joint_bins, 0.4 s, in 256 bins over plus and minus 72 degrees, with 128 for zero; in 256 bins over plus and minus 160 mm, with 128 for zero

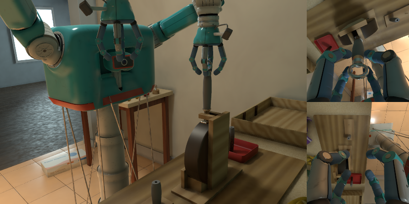R joints 142 70 -121 113 -47 77 99, 370 -240 450, -1 0 -100, -67 75 0, 45, tips 0 -29 123, 29 0 123, 0 29 123, -29 0 123. L joints 110 26 -84 71 -67 88 -7, 476 8 384, 0 0 -100, 29 -96 0, 35, tips 0 24 123, 24 0 123, 0 -24 123, -24 0 123. Torso joints 540. Base. Camera 836 -669 500, -63 73 -26, 77 64 -4

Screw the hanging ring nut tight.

128 128 128 128 128 128 128 90 128 128 128 128 128 128 128 128 128 128 128 128 131 127 129 124 130 131 129 71 128 128 128 128 128 128 128 128 128 128 128 128 128 128 128 128
